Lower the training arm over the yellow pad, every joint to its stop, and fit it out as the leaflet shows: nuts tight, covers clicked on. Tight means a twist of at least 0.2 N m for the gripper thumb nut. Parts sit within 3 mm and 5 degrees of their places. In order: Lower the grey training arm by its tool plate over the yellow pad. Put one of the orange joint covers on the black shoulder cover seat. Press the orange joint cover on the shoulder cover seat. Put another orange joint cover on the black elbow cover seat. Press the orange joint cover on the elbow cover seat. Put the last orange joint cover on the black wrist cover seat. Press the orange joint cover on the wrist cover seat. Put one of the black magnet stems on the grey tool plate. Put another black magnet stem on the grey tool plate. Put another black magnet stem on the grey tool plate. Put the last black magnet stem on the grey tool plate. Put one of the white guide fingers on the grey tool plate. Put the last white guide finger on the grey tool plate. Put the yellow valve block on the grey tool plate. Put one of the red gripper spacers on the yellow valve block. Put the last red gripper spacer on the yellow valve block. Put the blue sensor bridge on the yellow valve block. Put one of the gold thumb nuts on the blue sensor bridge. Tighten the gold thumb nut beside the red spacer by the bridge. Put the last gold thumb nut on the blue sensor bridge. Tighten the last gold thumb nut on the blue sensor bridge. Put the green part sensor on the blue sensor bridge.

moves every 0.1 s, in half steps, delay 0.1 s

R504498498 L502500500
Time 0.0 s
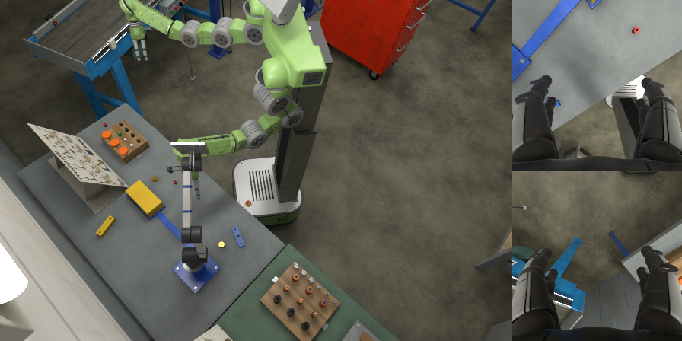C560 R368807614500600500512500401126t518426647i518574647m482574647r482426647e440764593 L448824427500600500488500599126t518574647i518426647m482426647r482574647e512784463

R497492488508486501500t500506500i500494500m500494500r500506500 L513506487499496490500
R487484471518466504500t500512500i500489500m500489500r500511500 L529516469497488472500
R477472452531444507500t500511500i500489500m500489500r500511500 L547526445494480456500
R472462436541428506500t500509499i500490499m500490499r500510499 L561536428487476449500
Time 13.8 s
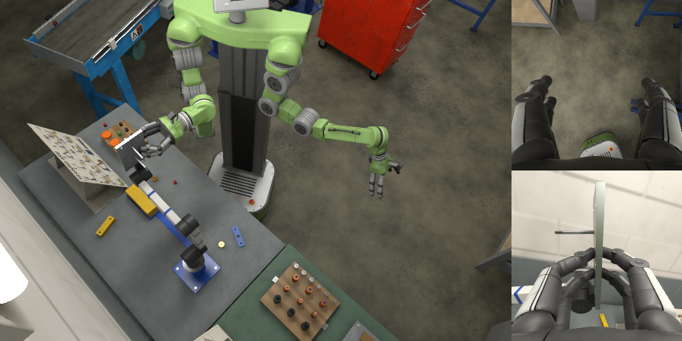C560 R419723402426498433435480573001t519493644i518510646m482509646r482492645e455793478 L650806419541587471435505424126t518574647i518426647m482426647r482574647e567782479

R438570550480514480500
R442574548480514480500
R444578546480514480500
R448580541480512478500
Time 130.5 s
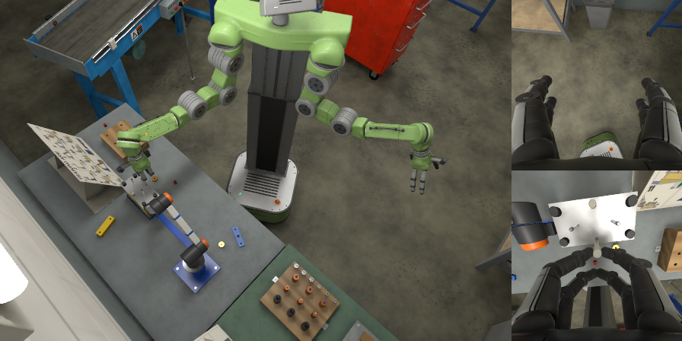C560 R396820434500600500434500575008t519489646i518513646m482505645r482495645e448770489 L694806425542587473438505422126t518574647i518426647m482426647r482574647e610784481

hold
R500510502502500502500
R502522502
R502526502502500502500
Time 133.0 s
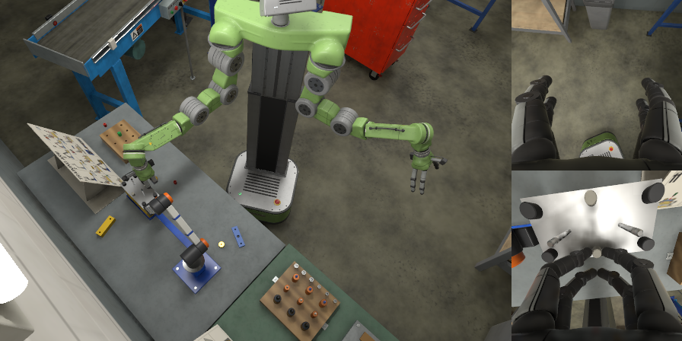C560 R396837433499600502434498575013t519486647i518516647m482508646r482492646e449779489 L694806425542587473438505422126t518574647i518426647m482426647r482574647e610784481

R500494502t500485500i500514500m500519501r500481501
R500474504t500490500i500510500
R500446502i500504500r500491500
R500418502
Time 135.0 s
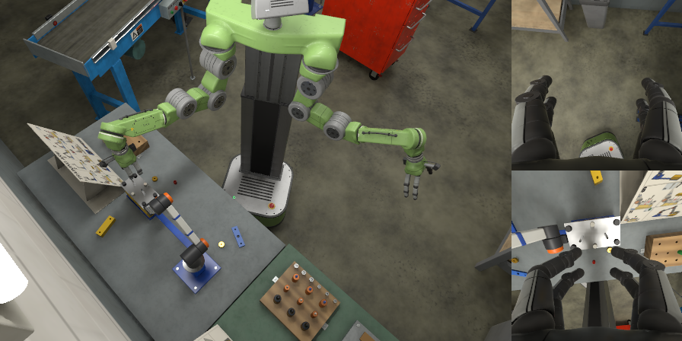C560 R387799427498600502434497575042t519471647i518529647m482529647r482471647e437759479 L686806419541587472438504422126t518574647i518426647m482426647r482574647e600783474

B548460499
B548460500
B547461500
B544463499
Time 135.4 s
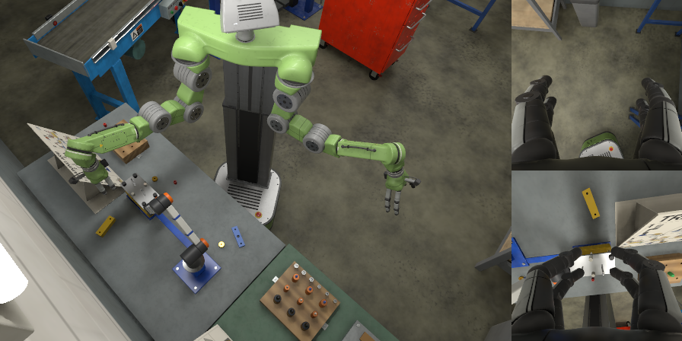C560 R364801411499600502435498576042t519471647i518529647m482529647r482471647e416759464 L662806402542587473438505422126t518574647i518426647m482426647r482574647e579783458

B538468499
B531474500
B523481500
B513488500
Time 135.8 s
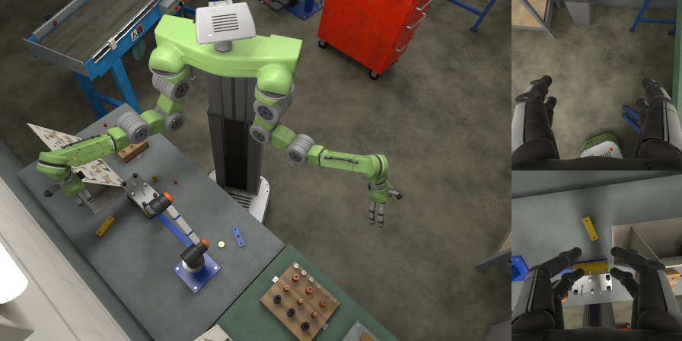C560 R344801397499600502435498576042t519471647i518529647m482529647r482471647e398759451 L643805387542586473438506422126t518574647i518426647m482426647r482574647e561783445

hold
hold
hold
hold
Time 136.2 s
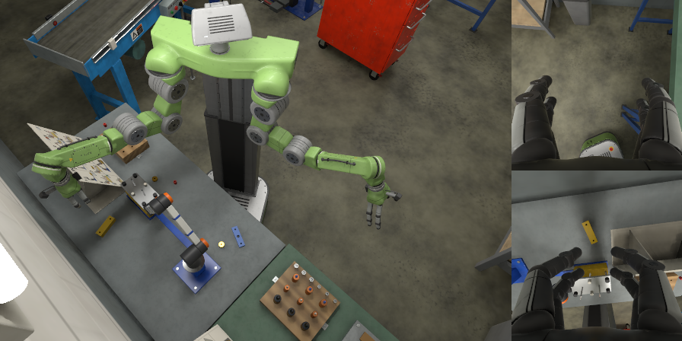C560 R343800396499600502435498576042t519471647i518529647m482529647r482471647e395759449 L641805386542587473438505422126t518574647i518426647m482426647r482574647e557783443

hold
hold
hold
hold
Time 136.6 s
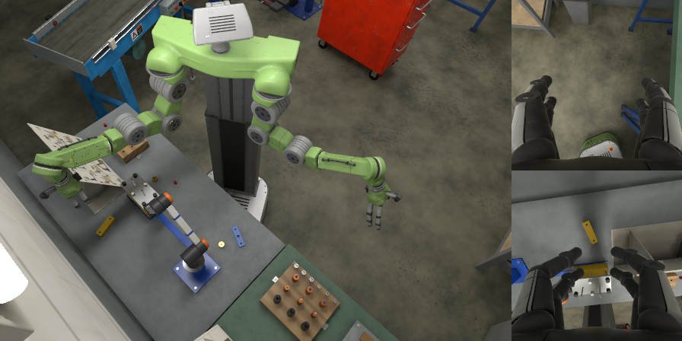C560 R343801395499600502435497576042t519471647i518529647m482529647r482471647e394759448 L641806386542587473438505422126t518574647i518426647m482426647r482574647e557783443

hold
hold
R504530500500494500500
R504566496500488500500
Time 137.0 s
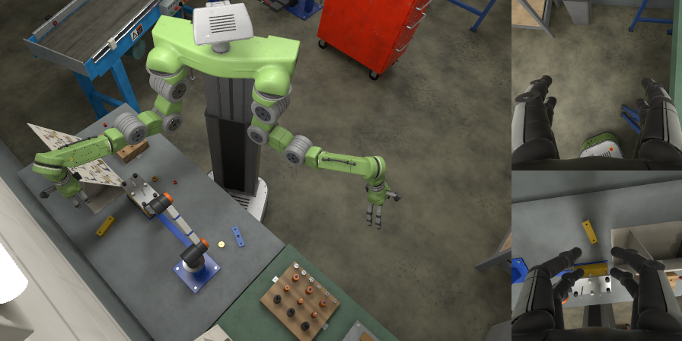C560 R343801396498600502434498575042t519471647i518529647m482529647r482471647e394759449 L642806387542587472438505422126t518574647i518426647m482426647r482574647e557783443

R505598493500482498500
R509616493498476498500
R511626493498474498500
R512628495496474500500
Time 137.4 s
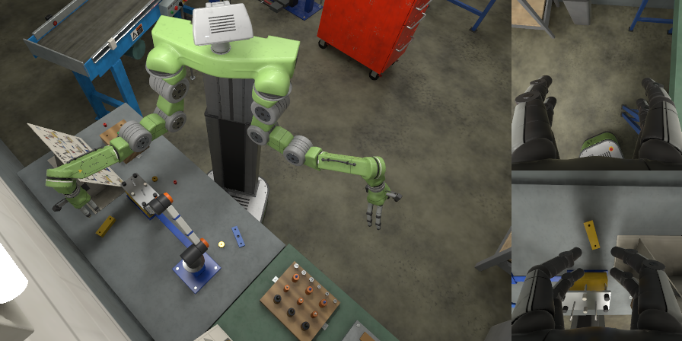C560 R345823394500600502424499565042t519471647i518529647m482529647r482471647e396771449 L641806386542587473438505422126t518574647i518426647m482426647r482574647e557783443

R510626495496476500500
R508622495496478500500
R506600497496482500500
R502574500498486500500
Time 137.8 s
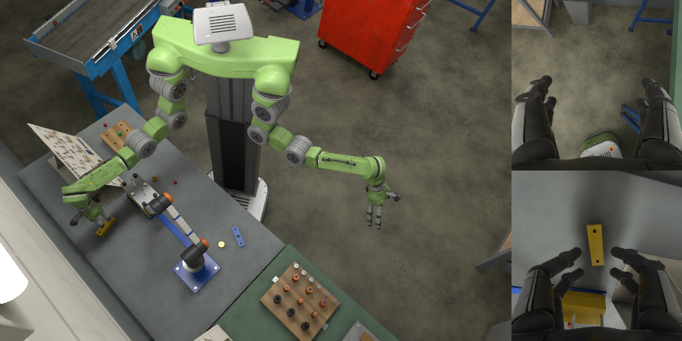C560 R347850392501600501414500550042t519471647i518529647m482529647r482471647e397785450 L641806386542587473438505422126t518574647i518426647m482426647r482574647e557783443

R500540500498492502500
R500518502
hold
hold
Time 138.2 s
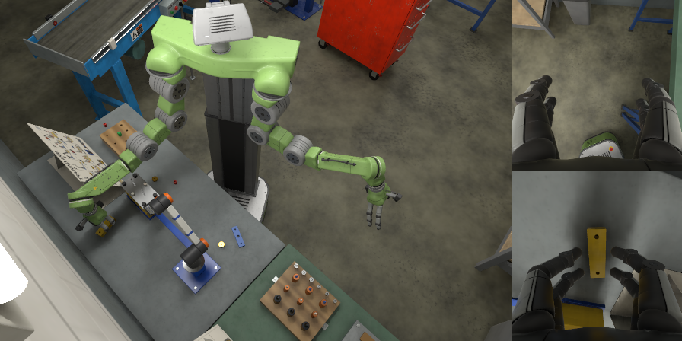C560 R347858392500600500411500546042t519471647i518529647m482529647r482471647e398789450 L641806386542587473438505422126t518574647i518426647m482426647r482574647e557783443

hold
hold
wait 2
R498512502500500498500
R498524502
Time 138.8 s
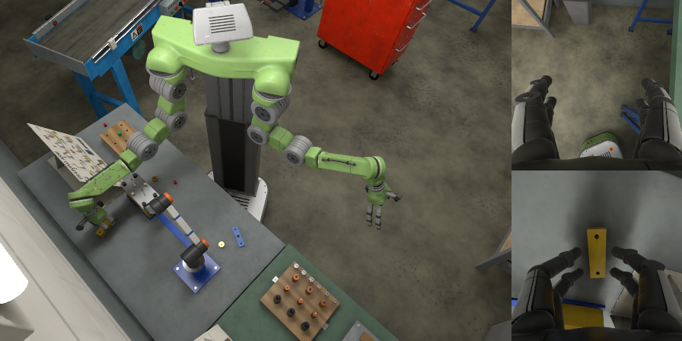C560 R347858392500600500411500546042t519471647i518529647m482529647r482471647e398790450 L641806386542587473438505422126t518574647i518426647m482426647r482574647e557783443

R498528502
R498526502
R498518502
R500512502
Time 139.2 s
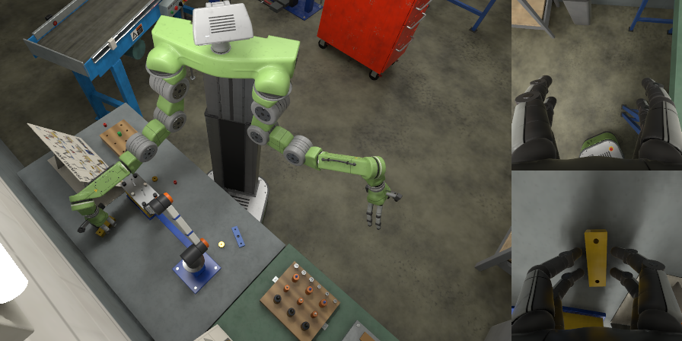C560 R347865392501600500411500546042t519471647i518529647m482529647r482471647e397791449 L641806386542587473438505422126t518574647i518426647m482426647r482574647e557783443

hold
hold
hold
R500502502498500500500t500506500i500494500m500494500r500506500
R502504504t500511500i500488500m500489500r500512500
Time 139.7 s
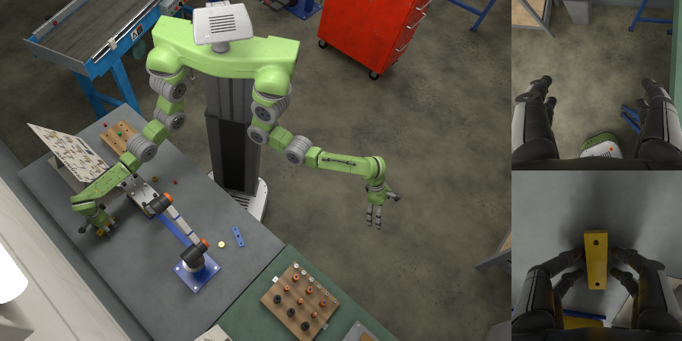C560 R347865392500600500411500546042t519471647i518529647m482529647r482471647e397791449 L641806386542587473438505422126t518574647i518426647m482426647r482574647e557783443

Rt500512500i500488500m500488500r500512500
Rt500504499i500493498m500493498r500507498
Rt500513494i500479491m500480491r500519491
Rt500525487i500464480m500465481r500535481
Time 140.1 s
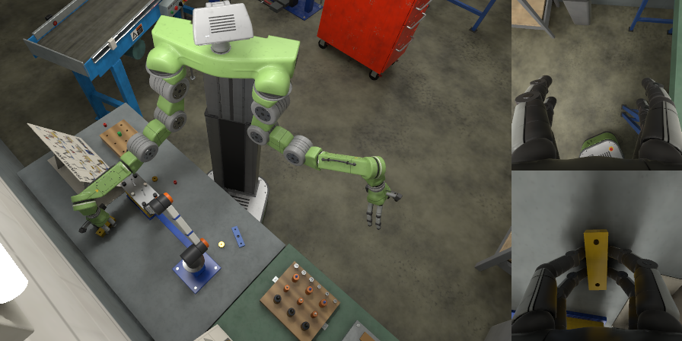C560 R347866392500600499411501546026t519479647i518522648m482522647r482479647e397792450 L641806386542587473438505422126t518574647i518426647m482426647r482574647e557783443

Rt500531483i500458474m500458475r500542474
Ri500458474r500542474
Rm500459475
Rm500458475r500541475
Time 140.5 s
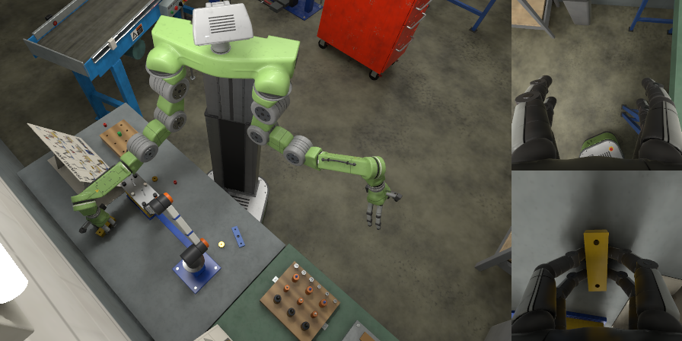C560 R347866392500600499411501546023t519481645i518520646m482520646r482481645e397792450 L641806386542587473438505422126t518574647i518426647m482426647r482574647e557783443

hold
hold
R498490502
R502478500500502500500
R514458497500518500500
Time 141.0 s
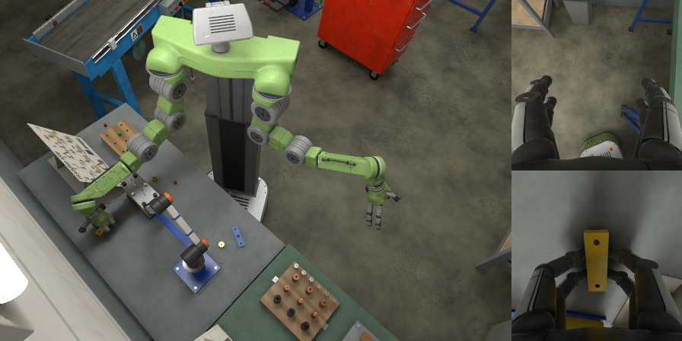C560 R347866392500600499411501546023t519481645i518520646m482520646r482481645e397792450 L641806386542587473438505422126t518574647i518426647m482426647r482574647e557783443

R527438491500536500500
R550424481500552500500
R574418471500564500500
R587420466502570500500
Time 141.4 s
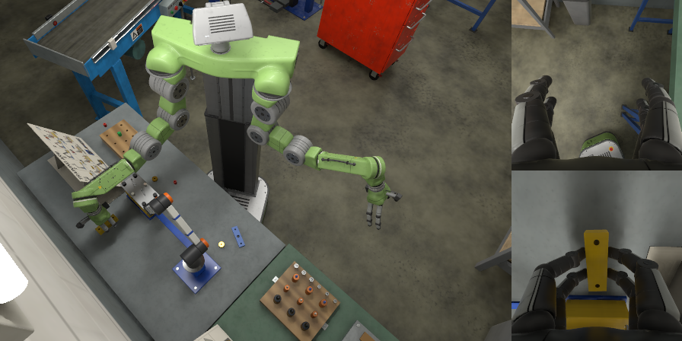C560 R355852389500600499429501570023t519481645i518520646m482520646r482481645e401790451 L641806386542587473438505422126t518574647i518426647m482426647r482574647e557783443

R593424463502572498500
R593426463500572498500
R593428463500570498500
R591430463502570498500
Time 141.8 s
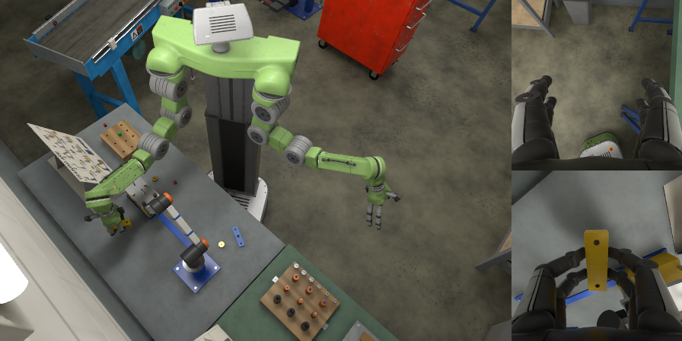C560 R372837382499600499468501595023t519481645i518520646m482520646r482481645e409788449 L641806386542587473438505422126t518574647i518426647m482426647r482574647e557783443

R587430464502568498500
R572442471500554498500
R552460481500538498500e517474484 Le500502500
R527478491500522498500e507482489
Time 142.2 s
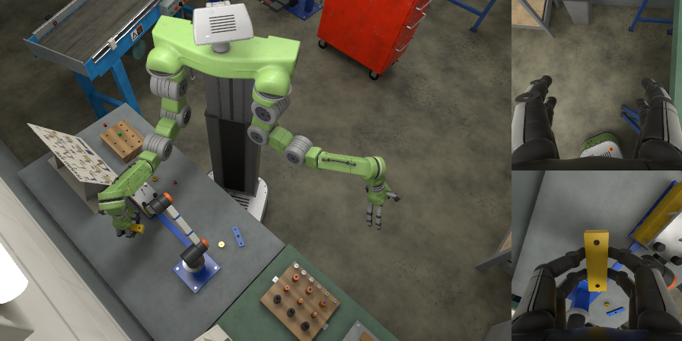C560 R392823374499600499518501598023t519481645i518520646m482520646r482481645e415783445 L642806386542587473438505422126t518574647i518426647m482426647r482574647e557783443

Re501492494
R498498502
hold
hold
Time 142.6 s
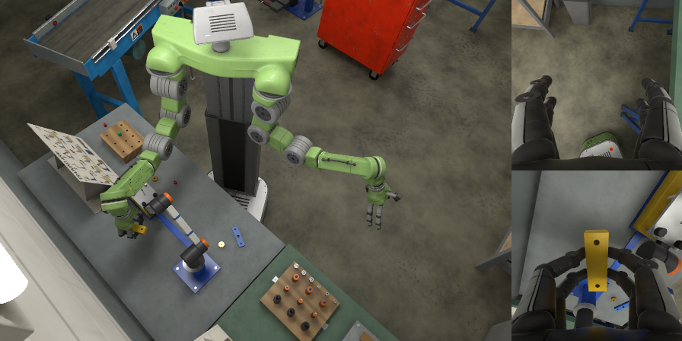C560 R394821373500600500525500597023t519481645i518520646m482520646r482481645e416781444 L641806386542587473438505422126t518574647i518426647m482426647r482574647e557783443

hold
B499500497
B494499486
B488498472
B481497458
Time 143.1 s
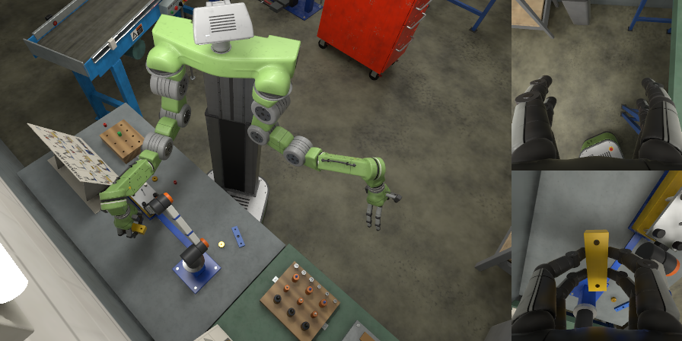C560 R392821375500600500526500597023t519481645i518520646m482520646r482481645e416781446 L640806384541587472437505423126t518574647i518426647m482426647r482574647e556783443

B476496446
B472496437
B469496430
B468496427
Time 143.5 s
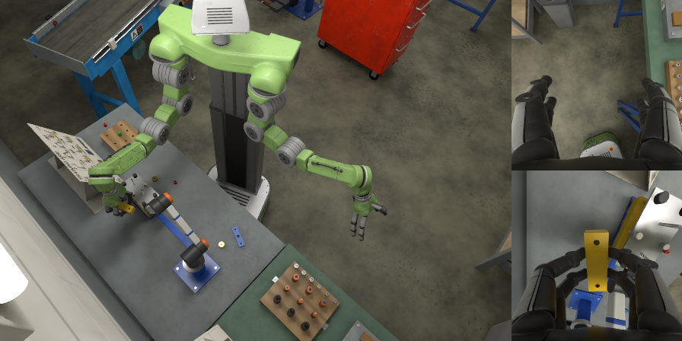C560 R376821401500600500540500591023t519481645i518520646m482520646r482481645e410781467 L622806372536587466426505433126t518574647i518426647m482426647r482574647e549783442

Ri500457473 B468496427
B469496431
B472497437
B477497446
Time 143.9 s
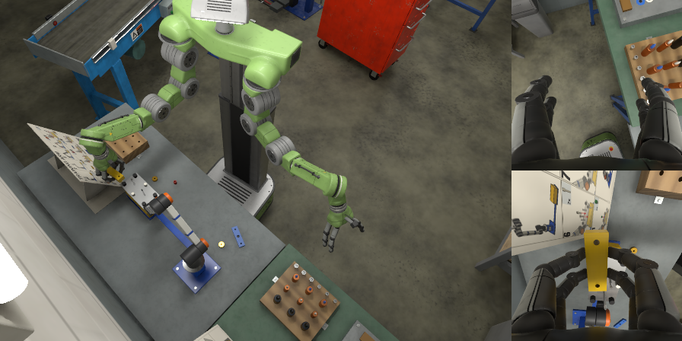C560 R360821440500600500559500581023t519481645i518520646m482520646r482481645e408781497 L594806358528587459413505451126t518574647i518426647m482426647r482574647e538783442

B482497457
B487498471
B494499486
hold
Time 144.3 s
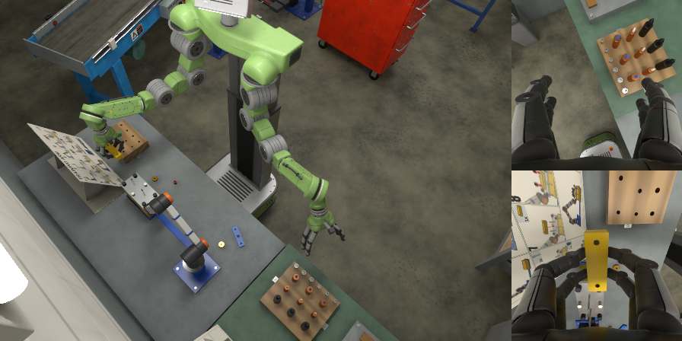C560 R355821465500600499569501572023t519481645i518520646m482520646r482481645e410781515 L576805353523587455407505463126t518574647i518426647m482426647r482574647e531783444

hold
hold
hold
R503496508
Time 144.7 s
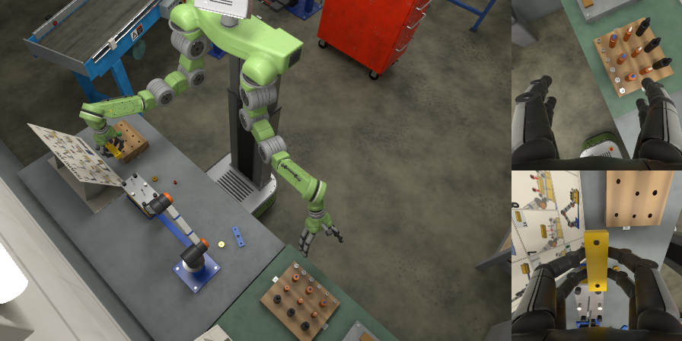C560 R355821465500600500570500572023t519481645i518520646m482520646r482481645e410781515 L575806352522587455407505464126t518574647i518426647m482426647r482574647e531783444

hold
hold
hold
hold
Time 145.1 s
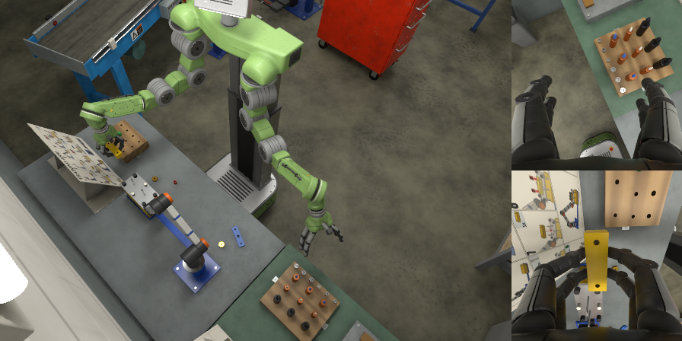C560 R355821466500600500570501572023t519481645i518520646m482520646r482481645e410781516 L576806353522587455407505464126t518574647i518426647m482426647r482574647e531783444

R516492480
R536484458
R552476435e515476468 Le500502500
R565472420e516468458 Le500504498
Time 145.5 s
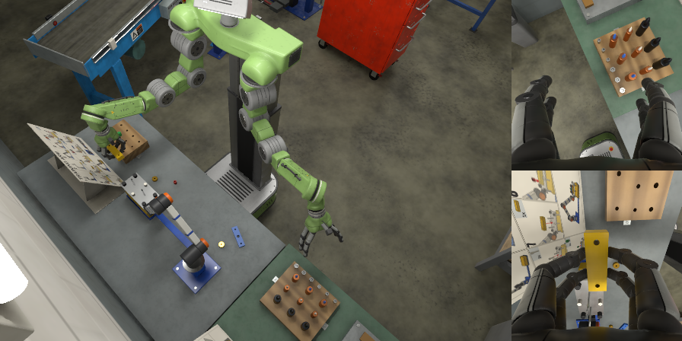C560 R358820461500600500570500572023t519481645i518520646m482520646r482481645e411780513 L575806353522587455407505464126t518574647i518426647m482426647r482574647e531783444

R570470411
R570472409
R570474411498498498500
R568482415
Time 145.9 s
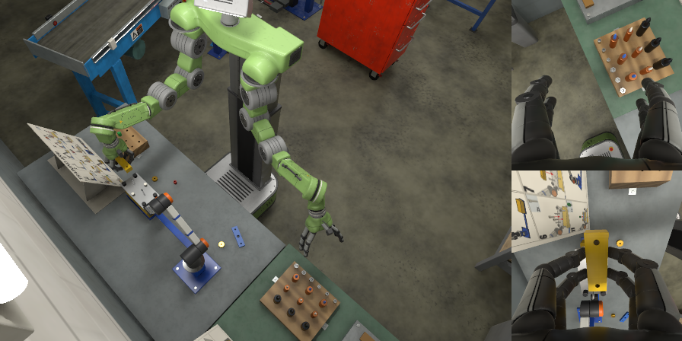C560 R371815445499600500570500572023t519481645i518520646m482520646r482481645e415774503 L576806353522587455407505464126t518574647i518426647m482426647r482574647e531784444

R557496428e516484452 Le500502498
R543512448
R524528474498500500500
R507534493
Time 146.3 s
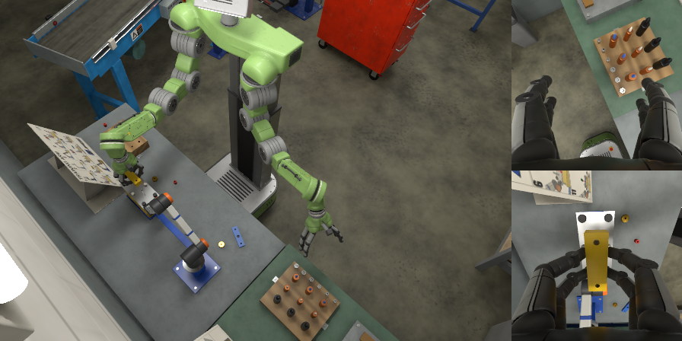C560 R385814426500600500569500572023t519481645i518520646m482520646r482481645e418771493 L576806352522587455407505464126t518574647i518426647m482426647r482574647e531784444

R500526504r500541477
R498512504
R498502504
hold
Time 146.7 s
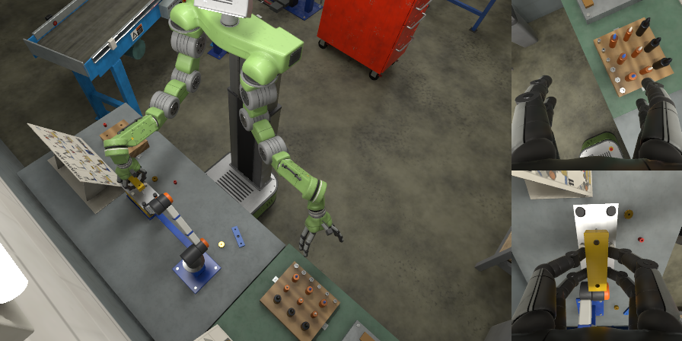C560 R386819424500600500569500572023t519481645i518520646m482520646r482481645e418774493 L575806353522587455407505464126t518574647i518426647m482426647r482574647e531784444

hold
hold
hold
hold
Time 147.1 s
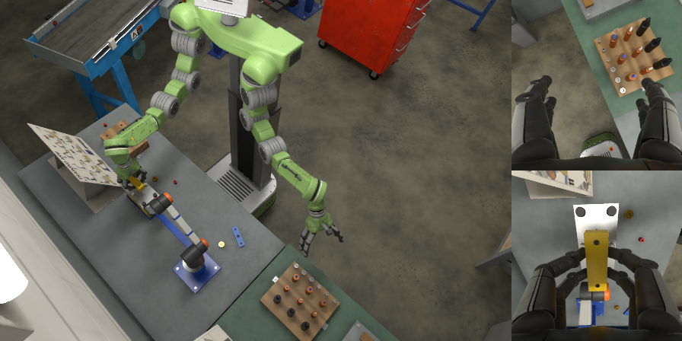C560 R386819424500600500569500572023t519481645i518520646m482520646r482481645e418775493 L576806353522587455407505464126t518574647i518426647m482426647r482574647e531784444

hold
R498496504
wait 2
R500498504
hold
R500500504
R502504504502498500500
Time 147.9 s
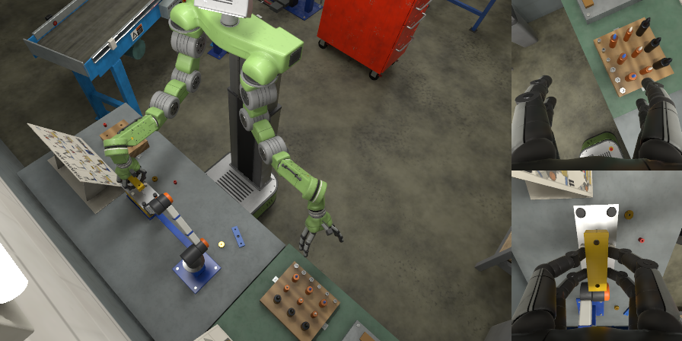C560 R386819425500600500569500572023t519481645i518520646m482520646r482481645e418775493 L576806353522587455407505464126t518574647i518426647m482426647r482574647e531784444

R502508504
R500508502
R500508504
R500508504
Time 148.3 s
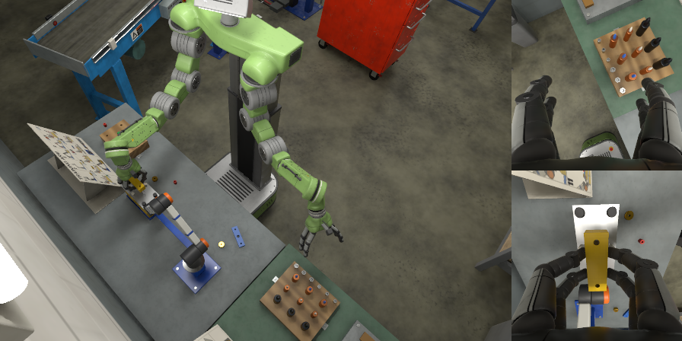C560 R386821425500600501569499573023t519481645i518520646m482520646r482481645e418775492 L576806353522587455407505464126t518574647i518426647m482426647r482574647e531784444

R500508504
hold
hold
hold
R500516504
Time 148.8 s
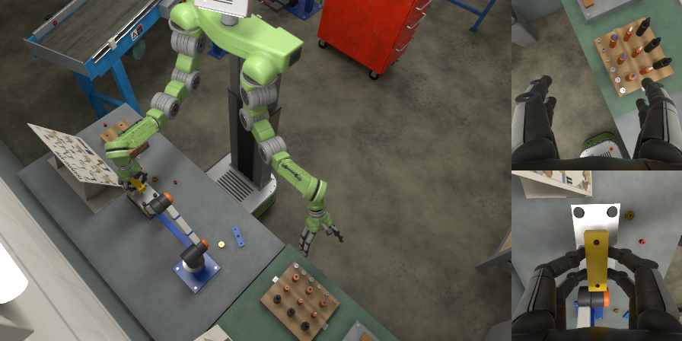C560 R386823425500600501569499573023t519481645i518520646m482520646r482481645e419776493 L576806353522587455407505464126t518574647i518426647m482426647r482574647e531784444

R500534504
R500544504
R500542502
R500536502
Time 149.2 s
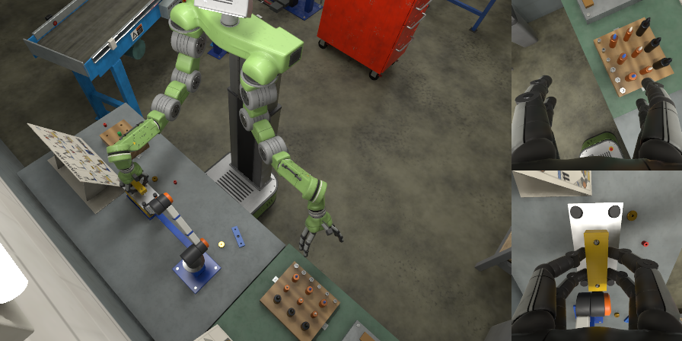C560 R386829425500600501569499573023t519481645i518520646m482520646r482481645e419780493 L576806353522587455407505464126t518574647i518426647m482426647r482574647e531784444

R500528504
R500516504
R500508504
R500502502
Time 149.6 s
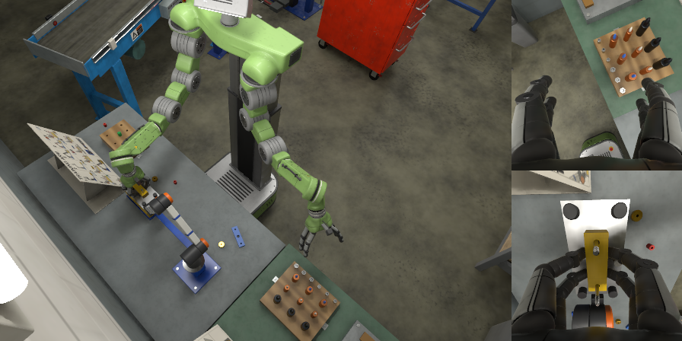C560 R386836425500600501569499573023t519481645i518520646m482520646r482481645e419783494 L576806353522587455407505464126t518574647i518426647m482426647r482574647e531784444

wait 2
R500498504t499523490i500465482m500466483r500532485
Rt500508497i500487496m500487496r500512496
Rt500499500i500500501m500500501r500500501
Ri500501500m500501500r500499500
Rt500499500i500501500m500501500r500499500
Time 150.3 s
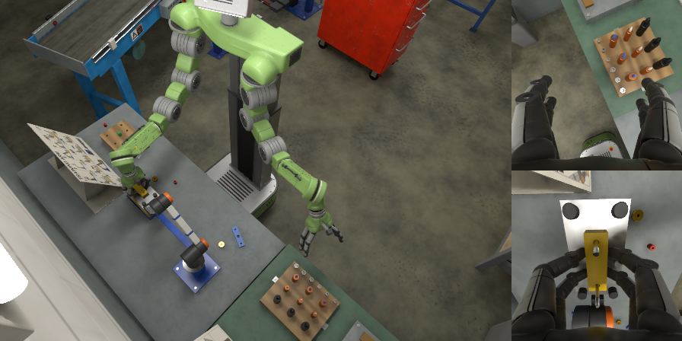C560 R386836425500600501569500573027t519479646i518521647m482521647r482479646e419784494 L576806353522587455407505464126t518574647i518426647m482426647r482574647e531784444

Rt500499499i500502499m500502499r500499499
Rt500498499r500499499
R500494504i500502499m500502499r500499499
R500470504i500501500m500501500r500499500
R500444504t500501500
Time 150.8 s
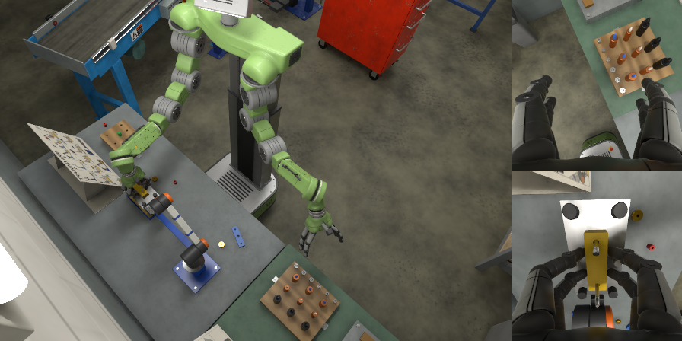C560 R386836425500600501569499573031t519476645i518524646m482524646r482477645e419783494 L576806353522587455407505464126t518574647i518426647m482426647r482574647e531784444

R498430504t500500501i500501500
R495432511t500499501i500501500m500501500r500498500
R485450528502498500500t500498501m500501501r500498501
R469474551i500501501
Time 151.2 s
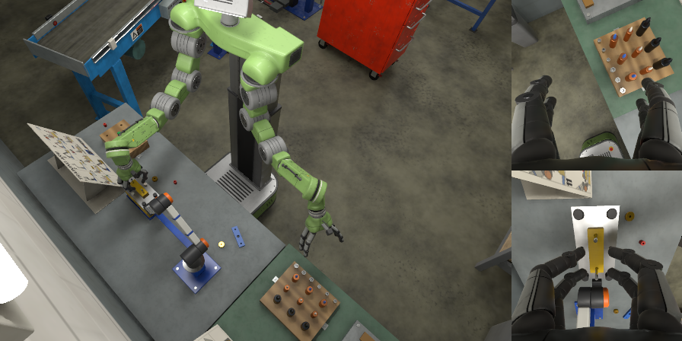C560 R385822426500600500568500573033t519476646i518525646m482525646r482476646e419777493 L576806353522587455407505464126t518574647i518426647m482426647r482574647e531784444

R453498579500496500500m500501501
R441514598500496500500t500499500
R436524607500496500500
R434530609502496500500
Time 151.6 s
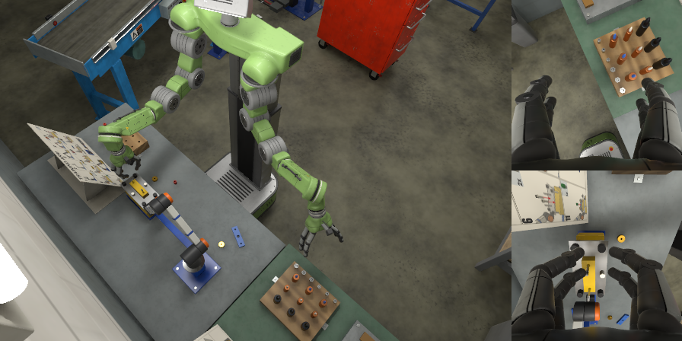C560 R375822443500600500567500575035t519475646i518526647m482526647r482474647e417779504 L576806353522587455407505464126t518574647i518426647m482426647r482574647e531784444

R436534607502496500500
R436534605502496500500
R436532605502494500500
R436532607
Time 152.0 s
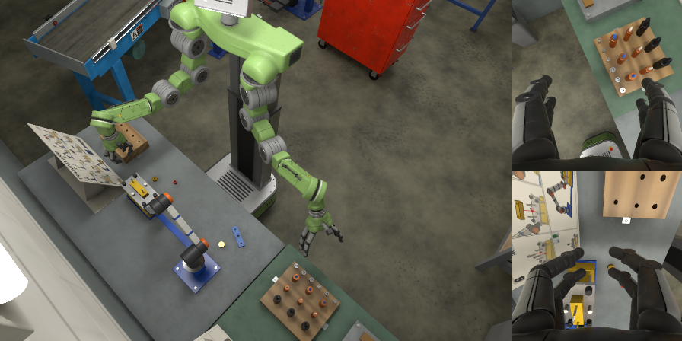C560 R361829466500600500564500577035t519474646i518526647m482526647r482474647e415784517 L576806353522587455407505464126t518574647i518426647m482426647r482574647e531784444

R436532607500496500500
R436532607500496502500
R436530607500496502500
R436532607500496500500
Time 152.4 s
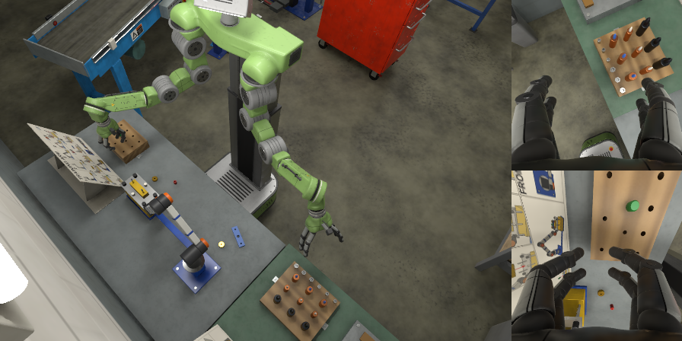C560 R347836489500600500561500579035t519474646i518526647m482526647r482474647e412787526 L576806353522587455407505464126t518574647i518426647m482426647r482574647e531784444

R436532607502496500500
R436530605502494502500
R436532605
R438534604500496502500
